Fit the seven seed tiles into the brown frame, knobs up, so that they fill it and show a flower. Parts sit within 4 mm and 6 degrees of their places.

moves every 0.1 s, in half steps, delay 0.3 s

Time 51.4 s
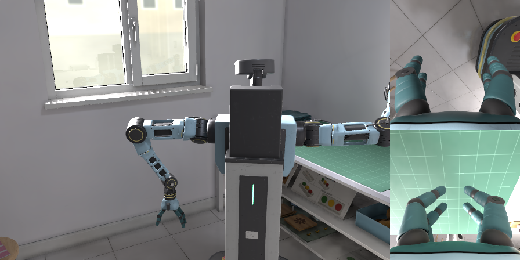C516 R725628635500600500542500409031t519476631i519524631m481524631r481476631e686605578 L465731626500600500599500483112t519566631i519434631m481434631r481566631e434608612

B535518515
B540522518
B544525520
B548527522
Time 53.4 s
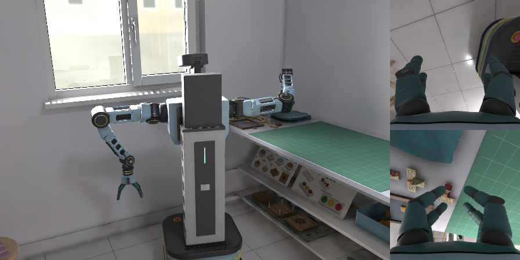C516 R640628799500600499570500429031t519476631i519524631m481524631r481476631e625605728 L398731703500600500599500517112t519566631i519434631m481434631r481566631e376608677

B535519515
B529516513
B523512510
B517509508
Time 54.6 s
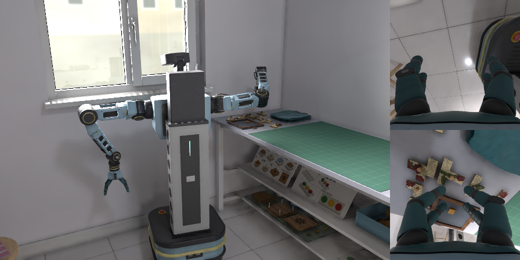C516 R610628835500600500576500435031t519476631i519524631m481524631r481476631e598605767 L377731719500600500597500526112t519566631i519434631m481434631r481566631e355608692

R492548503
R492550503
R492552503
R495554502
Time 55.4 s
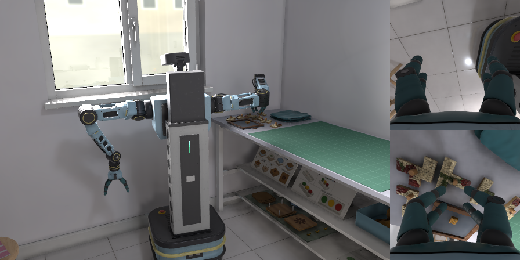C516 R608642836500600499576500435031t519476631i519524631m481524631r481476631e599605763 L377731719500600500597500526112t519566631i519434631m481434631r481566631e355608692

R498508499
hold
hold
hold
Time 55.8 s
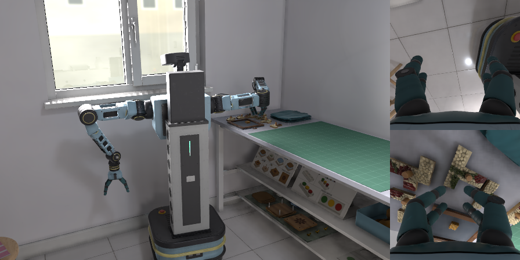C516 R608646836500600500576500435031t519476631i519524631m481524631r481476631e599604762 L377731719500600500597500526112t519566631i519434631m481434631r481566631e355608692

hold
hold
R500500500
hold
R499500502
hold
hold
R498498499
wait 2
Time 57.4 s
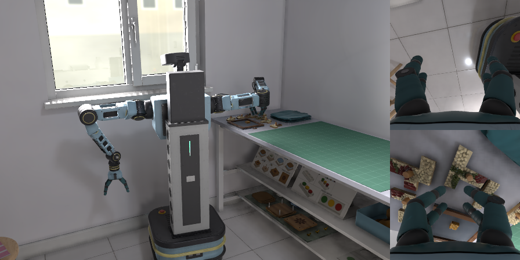C516 R607645836500600500576500435031t519476631i519524631m481524631r481476631e599604762 L377731719500600500597500526112t519566631i519434631m481434631r481566631e355608692

R528504499501552498500
R528512499500552500500
R523518499500542500500
R516520499500530500500
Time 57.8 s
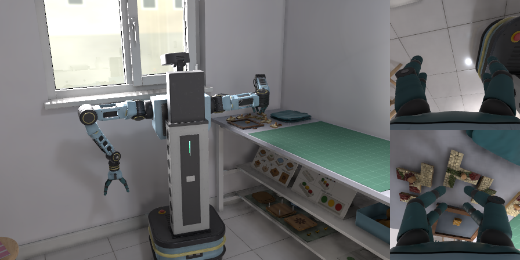C516 R610641836500600500566500425031t519476631i519524631m481524631r481476631e599605763 L377731719500600500597500526112t519566631i519434631m481434631r481566631e355608692

R509520500501518498500
R505518498
R501512498
R501508498
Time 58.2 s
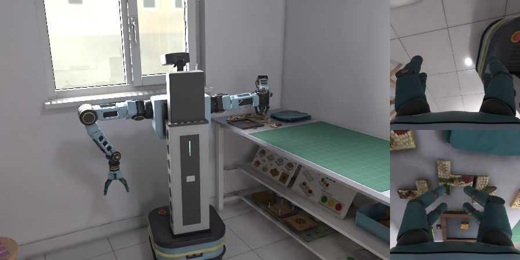C516 R614644836500600500545500411031t519476631i519524631m481524631r481476631e599604763 L377731719500600500597500526112t519566631i519434631m481434631r481566631e355608692

hold
hold
hold
hold
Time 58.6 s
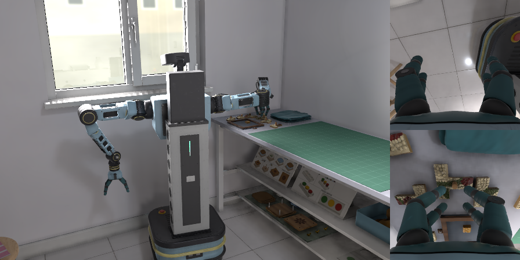C516 R614646836500600500541500409031t519476631i519524631m481524631r481476631e599604763 L377731719500600500597500526112t519566631i519434631m481434631r481566631e355608692

hold
R498508499t500506500i500495500m500495500r500505500
R498516499
R498522499t500506500i500495500m500495500r500505500
R500520500t500506500i500495500m500495500r500505500
R500514500t500506500i500495500m500495500r500505500
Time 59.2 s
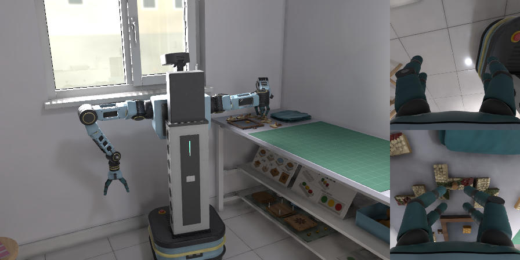C516 R614647836500600500542500409029t519478631i519523631m481523631r481477631e599604763 L377731719500600500597500526112t519566631i519434631m481434631r481566631e355608692

R500510500t500506500i500495500m500495500r500505500
Rt500506500i500495500m500495500r500505500
Rt500506500i500495500m500495500r500505500
Rt500500499i500499500m500495500r500505500
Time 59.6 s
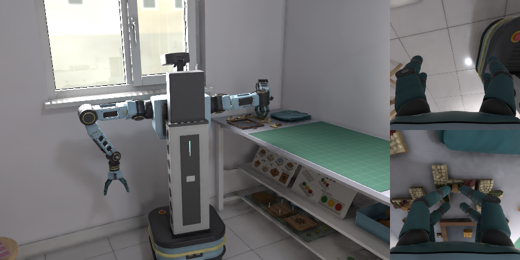C516 R614650837500600500542500409014t519486631i519516631m481516631r481483631e599604762 L377731719500600500597500526112t519566631i519434631m481434631r481566631e355608692

Rm500495500r500505500
Rm500495500r500505500
Rm500495500r500505500
Rt500504499i500493498m500496498r500504498
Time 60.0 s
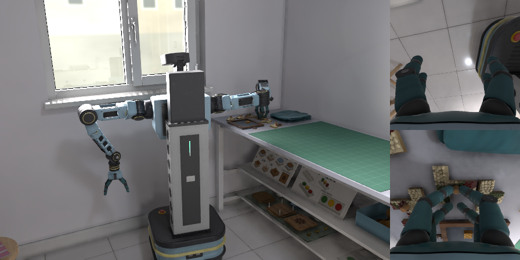C516 R614651837500600500542500409008t519490632i519515632m481511631r481489631e599604762 L377731719500600500597500526112t519566631i519434631m481434631r481566631e355608692

Rt500505499i500491497m500495497r500505497
Rt500504499i500493498m500497498r500503498
Rt500504499m500496498r500504498
Ri500493497
hold
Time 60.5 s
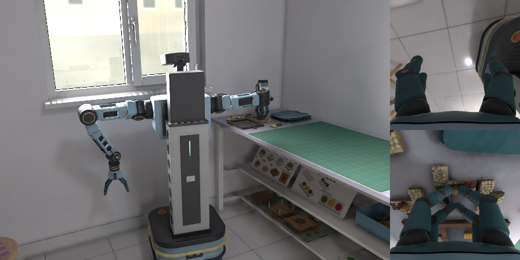C516 R614651837500600500542500409008t519489631i519514632m481507631r481493631e599604762 L377731719500600500597500526112t519566631i519434631m481434631r481566631e355608692

Ri500494498m500497499r500503499
Rt500501500i500498500m500499500r500501500
Rt500499500i500501500m500501500r500499500
Rt500497500i500503500m500503500r500497500
Rt500495500i500505500m500505500r500495500
Rt500490499i500509499m500512500r500488500
Rt500493500i500505499
Ri500502499
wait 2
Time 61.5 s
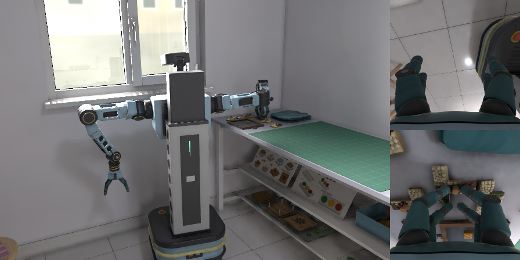C516 R614651837500600500542500409022t519481631i519520632m481515631r481485631e599604762 L377731719500600500597500526112t519566631i519434631m481434631r481566631e355608692

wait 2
R497498496t500506500i500496500m500495500r500505500
R496498495
Rt500506500i500496500m500495500r500505500
R497498496t500506500i500496500m500495500r500505500
Rt500506500i500496500m500495500r500505500
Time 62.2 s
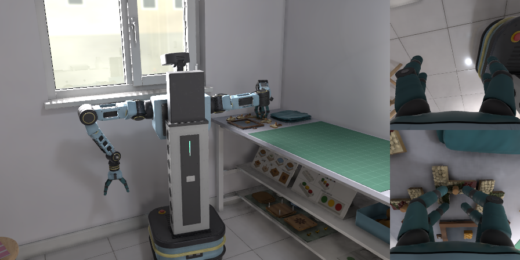C516 R614651837500600500542500409023t519481631i519520631m481519631r481481631e599604762 L377731719500600500597500526112t519566631i519434631m481434631r481566631e355608692

Rt500506500i500496500m500495500r500505500
Rt500502499i500501500m500495500r500505500
Rt500500499m500495500r500505500
Rm500495500r500505500
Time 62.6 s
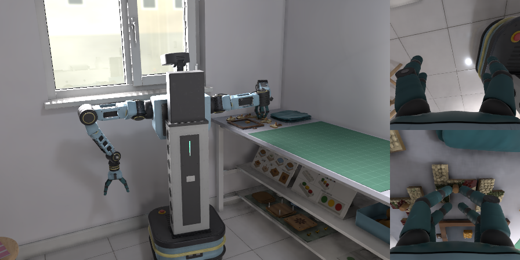C516 R614651836500600500542500409010t519489632i519515631m481513631r481487631e599604761 L377731719500600500597500526112t519566631i519434631m481434631r481566631e355608692

Rt500502499i500498499m500499499r500501499
Rt500505498i500492497m500495497r500505497
Rt500508497i500488496m500491495r500509495
Ri500488496m500490495r500510495
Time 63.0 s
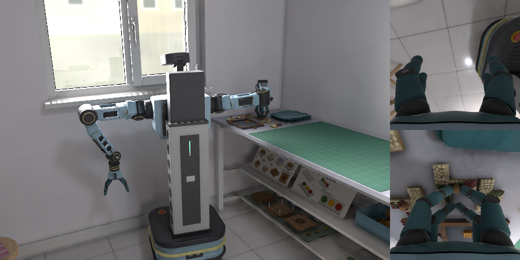C516 R614651836500600500542500409011t519489631i519516631m481507631r481493631e599604761 L377731719500600500597500526112t519566631i519434631m481434631r481566631e355608692

Rr500509496
hold
R501490498
R497480496500498500500
R489464487500488500500e502504492
R475452474500472500500
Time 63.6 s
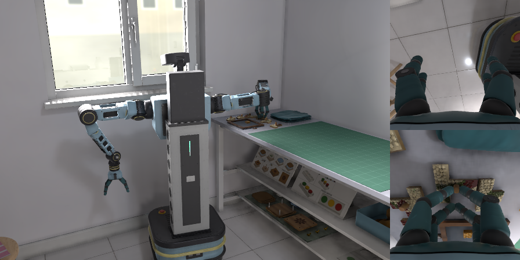C516 R614651836500600500542500409007t519491630i519514631m481506630r481494630e599604761 L377731719500600500597500526112t519566631i519434631m481434631r481566631e355608692

R459444454500452500500
R444446435500432500500
R429460416499412502500
R417478403499398502500
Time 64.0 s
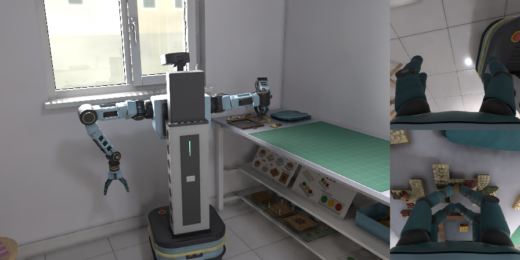C516 R612645834500600500549500413007t519491630i519514631m481506630r481494630e599604760 L377731719500600500597500526112t519566631i519434631m481434631r481566631e355608693

R411490398497388501500
R407498396497384501500e483484403
R407500400496382503500
R410500404496386503500
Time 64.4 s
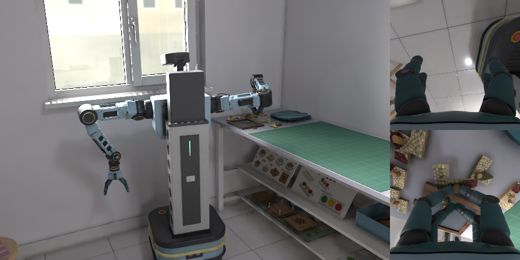C516 R601639821501600501583500445007t519491630i519514631m481506630r481494630e599602748 L377731719500600500597500526112t519566631i519434631m481434631r481566631e355608693

R418504415496396503500
R431508428496412503500
R448514448496434503500
R464518466498454504500
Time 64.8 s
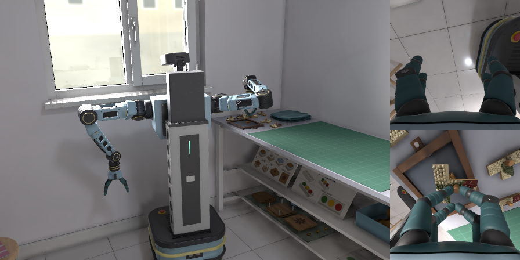C516 R587639805501600501600499505007t519491630i519514631m481506630r481494630e597600733 L377731719500600500597500526112t519566631i519434631m481434631r481566631e355608692

R479522480498472504500
R489522490
R497520496e499508497
R498516499
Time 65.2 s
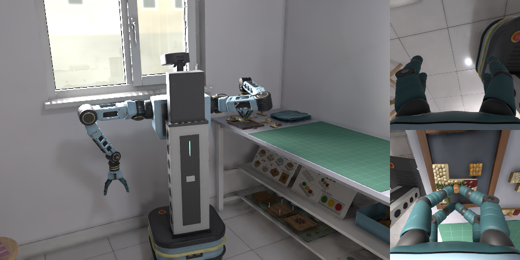C516 R578641797501600501592499540007t519491630i519514631m481506630r481494630e594602725 L377731719500600500597500526112t519566631i519434631m481434631r481566631e355608692

R500512500
hold
R500504500
hold
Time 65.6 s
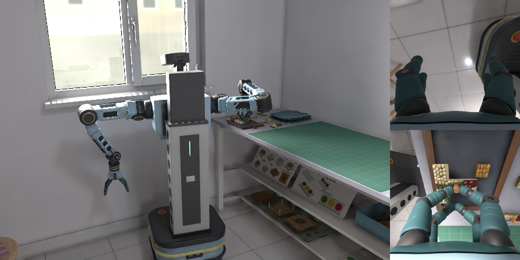C516 R578644796500600500590500543007t519491630i519514631m481506630r481494630e594603723 L377731719500600500597500526112t519566631i519434631m481434631r481566631e355608692

hold
hold
hold
hold
hold
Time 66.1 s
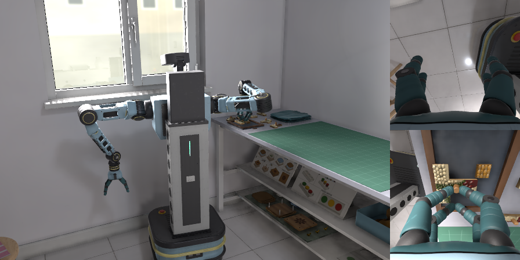C516 R578645796500600500590500543007t519491630i519514631m481506630r481494630e594603723 L377731719500600500597500526112t519566631i519434631m481434631r481566631e355608692

hold
R502500501
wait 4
R499504502
R501508503501502498500
R501510503
R502512501
R500512500
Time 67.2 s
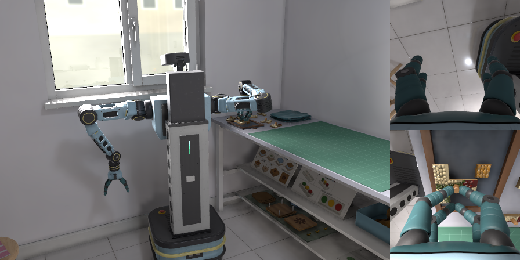C516 R578645797500600500590500543007t519491630i519514631m481506630r481494630e594603723 L377731719500600500597500526112t519566631i519434631m481434631r481566631e355608692

R500512500
R498512499
R497512501
R497512501
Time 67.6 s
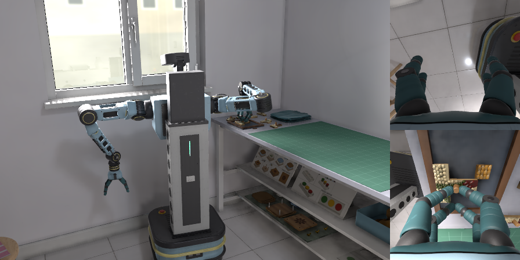C516 R578647797500600500590500543007t519491631i519514631m481506630r481494630e593603723 L377731719500600500597500526112t519566631i519434631m481434631r481566631e355608692

hold
R500508500
hold
hold
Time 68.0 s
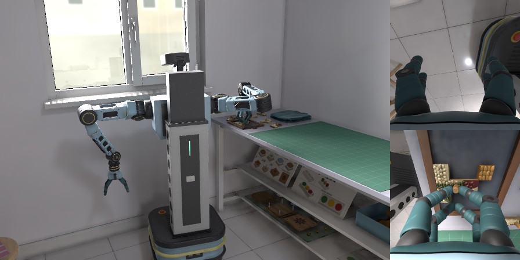C516 R577649797500600500590500543007t519490631i519514630m481506630r481494630e593603723 L377731719500600500597500526112t519566631i519434631m481434631r481566631e355608692

hold
R500498500t500504499i500495498m500496498r500504498
R500494500t500499500i500500501m500501500r500501500
R500488500t500498500i500502500m500502500r500498500
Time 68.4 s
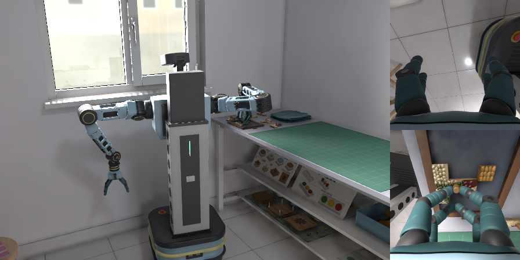C516 R578650797500600500591500543007t519491630i519514631m481506630r481494630e593603723 L377731719500600500597500526112t519566631i519434631m481434631r481566631e355608692

R500480500t500496500i500504500m500504500r500496500
R500470500t500489500i500510499m500512500r500487500
R499462502t500488500i500510500m500514501r500485501
R494462515499502502500i500505500
R488466532499506502500t500496500i500501500m500507500
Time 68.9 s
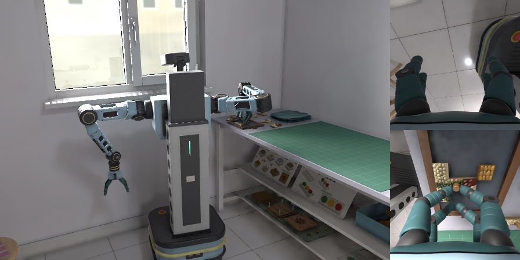C516 R577648797500600500590500543011t519489631i519517631m481508630r481492630e593603723 L377731719500600500597500526112t519566631i519434631m481434631r481566631e355608692

R477478553499510502500i500499500r500497500e526498572
R469488577500514500500m500502500r500498500
R459496596500518500500
R453500613501522498500
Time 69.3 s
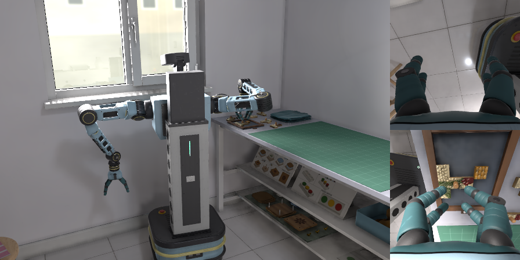C516 R577642798500600500591500542031t519477631i519524631m481522631r481478631e595602726 L377731719500600500597500526112t519566631i519434631m481434631r481566631e355608692

R448502622501524498500
R446506625502524501500
R450512614502522501500
R458516595502520501500
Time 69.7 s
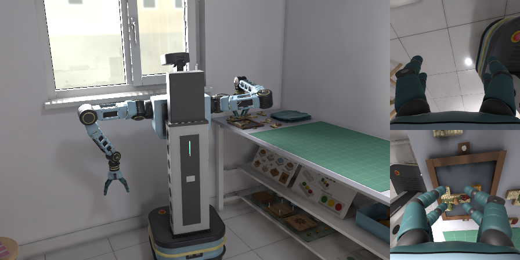C516 R571640812500600499594500533030t519477631i519524631m481523631r481477631e599602743 L377731719500600500597500526112t519566631i519434631m481434631r481566631e355608692

R469522569503514499500
R480522548503510499500
R488520528
R495516513
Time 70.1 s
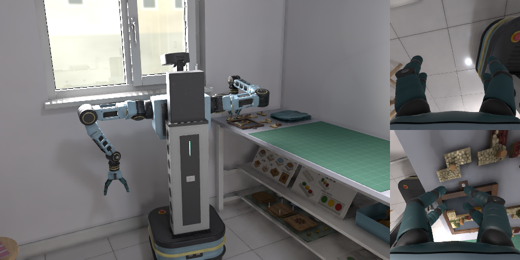C516 R563642830500600499598501521030t519477631i519524631m481523631r481477631e598605766 L377731719500600500597500526112t519566631i519434631m481434631r481566631e355608692

R498512504
R500508500
hold
hold
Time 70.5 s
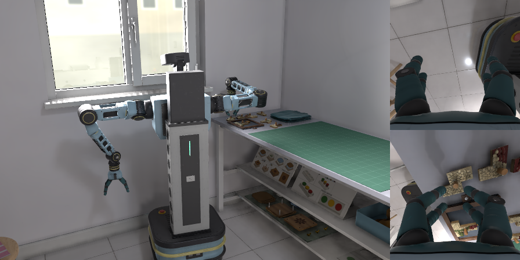C516 R561645837500600499599500517030t519477631i519524631m481523631r481477631e597607772 L377731719500600500597500526112t519566631i519434631m481434631r481566631e355608692

hold
hold
hold
R502510496t500504500i500495500m500496500r500505500
R505518496
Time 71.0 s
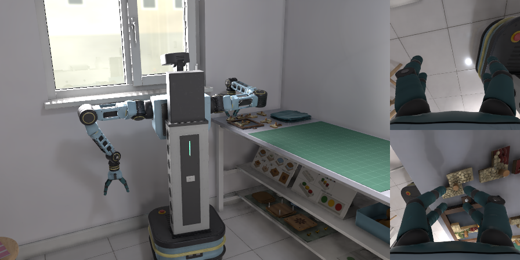C516 R561646837500600500599500517030t519477631i519524631m481523631r481477631e597607772 L377731719500600500597500526112t519566631i519434631m481434631r481566631e355608692

R505522496t500504500i500495500m500496500r500505500
R505522496t500504500i500495500m500496500r500505500
R501516498t500504500i500495500m500496500r500505500
Rt500504500i500495500m500496500r500505500
Rt500504500i500495500m500496500r500505500
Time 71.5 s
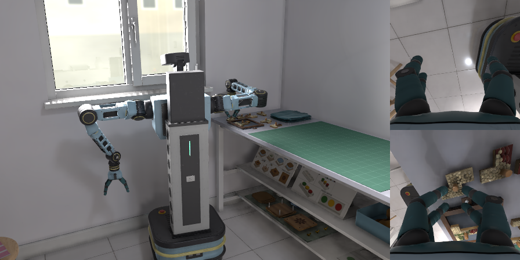C516 R561649837500600500599500517022t519481631i519519631m481520631r481481631e597607771 L377731719500600500597500526112t519566631i519434631m481434631r481566631e355608692

Rt500504500i500495500m500496500r500505500
Rt500504500i500495500m500496500r500505500
Rt500499500i500500499m500496500r500505500
Rt500499500i500500499m500496500r500505500
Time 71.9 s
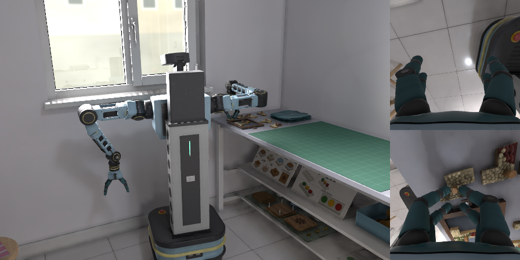C516 R561651837500600500599500517012t519486631i519514631m481515631r481486631e597607770 L377731719500600500597500526112t519566631i519434631m481434631r481566631e355608692

R501500498m500496500r500505500
Rm500496500
Rm500496500
Ri500501500m500495500
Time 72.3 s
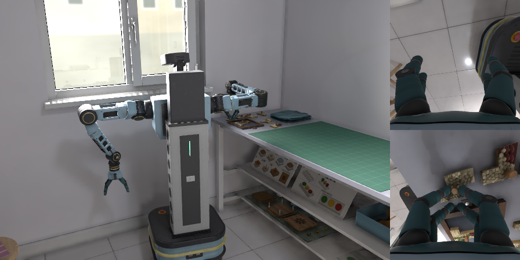C516 R561651837500600500599500517010t519486631i519513631m481511631r481492631e597607770 L377731719500600500597500526112t519566631i519434631m481434631r481566631e355608692

Rt500503499i500497499m500497498r500504498
Rt500506498i500492497m500492496r500509496
Rt500508497i500488496m500489494r500513494
hold
R499490497
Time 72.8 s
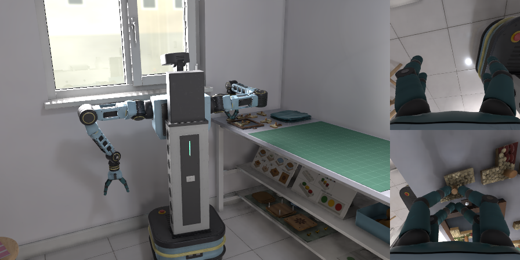C516 R561651836500600500599500517009t519487631i519513631m481508631r481494631e597607770 L377731719500600500597500526112t519566631i519434631m481434631r481566631e355608692

R499480497500502500500
R500464491500512500500
R500452482500528500500
R500446469500548500500
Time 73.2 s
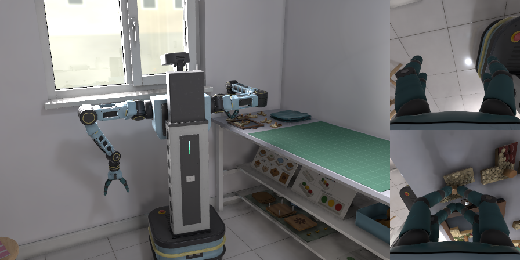C516 R561650836500600500599500517007t519488630i519511631m481507631r481496631e597607770 L377731719500600500597500526112t519566631i519434631m481434631r481566631e355608692

R501446455500566500500
R502462445500586500500
R500478439500600500500e510488446
R502490436500610500500e508488441
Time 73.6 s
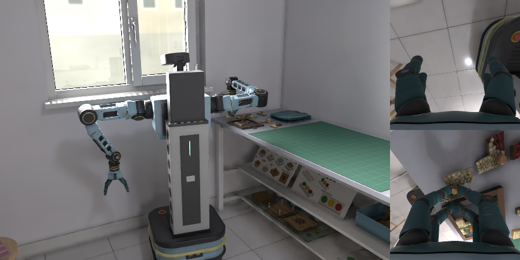C516 R561643833500600500600500500007t519488630i519511631m481507631r481496631e598606769 L377731719500600500597500526112t519566631i519434631m481434631r481566631e355608692

R502496436498614499500e507488438
R504500437497614501500e505490437
R504502439499612502500
R507504447499602502500
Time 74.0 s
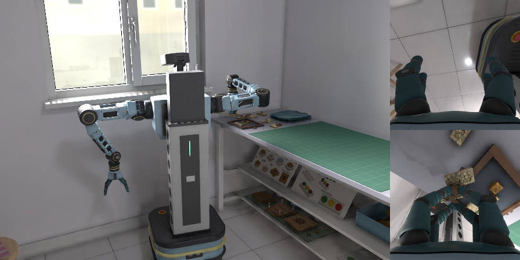C516 R561639824500600501586500449007t519488630i519511631m481507631r481496631e599604762 L377731719500600500597500526112t519566631i519434631m481434631r481566631e355608692

R507508456498586499500
R506514467497564501500
R505518478498544499500
R505520487500526500500
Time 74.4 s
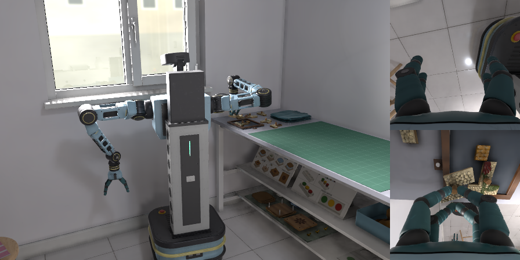C516 R562640815500600501542501409007t519488630i519511631m481507631r481496631e600602751 L377731719500600500597500526112t519566631i519434631m481434631r481566631e355608693

R501520494
R501518498
R500516500
R500512500
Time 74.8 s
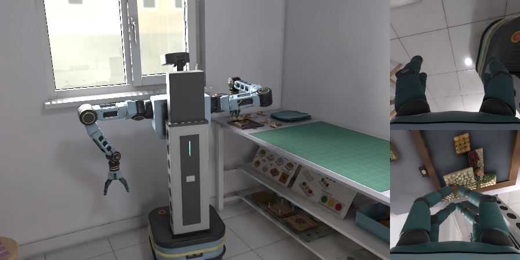C516 R563642811500600500519500402007t519488630i519511631m481507631r481496631e599600746 L377731719500600500597500526112t519566631i519434631m481434631r481566631e355608693

hold
R500504500
hold
hold
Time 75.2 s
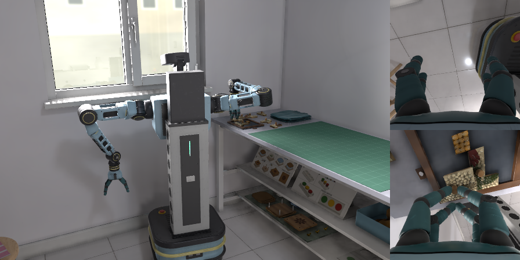C516 R563645811500600500518500402007t519488630i519511631m481507631r481496631e599600745 L377731719500600500597500526112t519566631i519434631m481434631r481566631e355608693

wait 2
R502500496500502500500
R503500495500504500500
R504502493
R503504495
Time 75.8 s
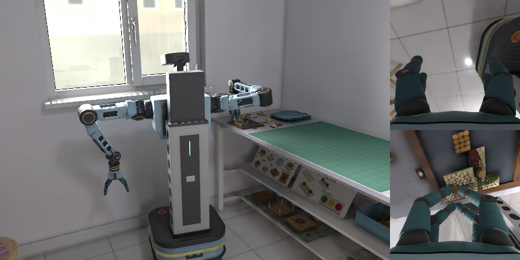C516 R563645811500600500518500402007t519488630i519511631m481507631r481496631e599600745 L377731719500600500597500526112t519566631i519434631m481434631r481566631e355608693

R501506498
R500510500
R500512500
R500514500
